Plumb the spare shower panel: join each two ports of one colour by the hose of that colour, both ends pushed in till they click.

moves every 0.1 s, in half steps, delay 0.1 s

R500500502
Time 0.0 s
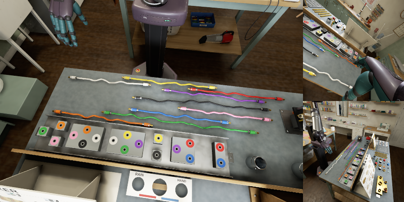C566 R433594361500600500483500401096t515488623i521606624m504606625r487607622l472604602e495496431

Rm500498500
Ri498500500m500481499r500489501l500498501
Ri496500500m500456485r500458494l502476507
Ri495500500m502444462r502436467l506446496
Rm502458456r503448447l507438468
Ri498500500m502481468r502475456l504461454
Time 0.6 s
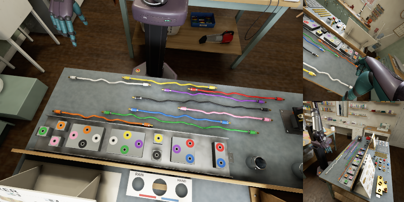C566 R433594361500600500483500401076t515488623i517605624m505553601r488551604l476564606e495496431

Rl502488462
Rm500498493
Rm500500495r500501495l501500494
Rr500500498l500500498 B505500502
Rr500500498 B518501507
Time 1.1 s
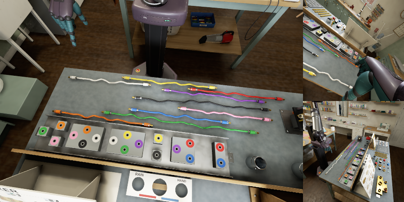C566 R433594361500600500483500401071t515488623i516605624m506543575r490540569l479539560e495496431

R500500498r500500498 B534501512
Rr500500498 B544502515
B543502515
Rr500501499 B532501512
B514500506
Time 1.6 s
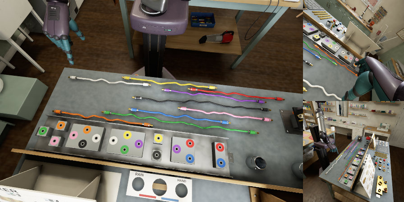C566 R435595338500600500488500401072t515488623i516605624m506544574r490539567l478539560e494496414

hold
hold
hold
hold
hold
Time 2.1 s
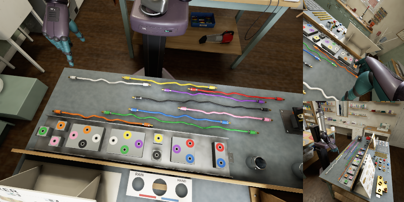C566 R435594338500600500488500401072t515488623i516605624m506544574r490540566l478539560e494496411

hold
hold
hold
R500496502
R500482502e500484500
R500466502e500466500
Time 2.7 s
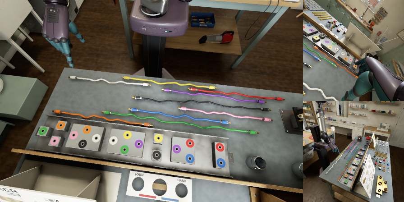C566 R435594337500600500488500401072t515488623i516605624m506544574r490540566l478539560e494496410

R500454502e498452498
R502456502e498454498
R502470502e498468498
hold
hold
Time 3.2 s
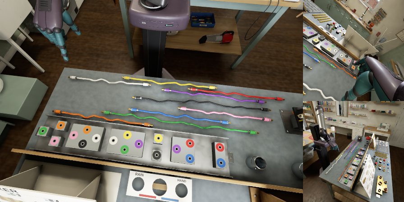C566 R435586337500600500489500401072t515488623i516605624m506544574r490540566l478539560e494488410

hold
R502500500t500501500i500499500
R515514497501500504500t500512501i499489501
R532534493502500511500t500511501
R555560486501500521500t500515501i500485501
R570576483502500527500t500513500i500486500
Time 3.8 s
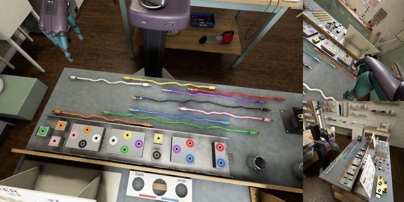C566 R439590336496600501488500401056t515498624i515595625m506544574r490540566l478539560e495487410

R558564489503500523500t500513500i500487500
R538540496502500517500t500513500i500488500
R518520500t500512500i500487500
R513514499501498506500t500510500i500488500
R513514499501498506500t500509500i500489500
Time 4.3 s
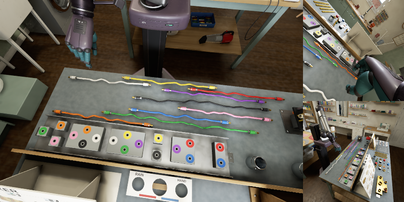C566 R448600334483598502488500401026t515517624i515574625m506544574r490540566l478539560e496487410

R513514499501500506500t500509500i500495500
R513512499501500506500t500502500i500496500
R511512498499500506500t500503500
R513512499501500506500t500504499i500495499
R511514498501500506500t501518495i502483495m500500498r500500498l501500498
